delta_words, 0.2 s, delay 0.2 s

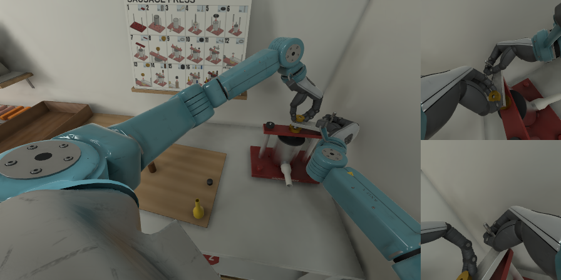R 380 316 450, 3 16 99, 99 -13 -1, 0, tips 14 41 122, 20 48 125, 4 46 123. L 296 321 466, 0 100 0, -100 0 -7, 22, tips 15 -29 124, 24 -67 125, 6 -65 125. Base. Head 47 42. Camera 553, 0 67 74, 100 0 0

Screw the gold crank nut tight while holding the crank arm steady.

R right 0 tipaway 0t504517493i500489495m500498499 L up 1 ccw 14 open 5t500501500i499497500m500497500 B500500500
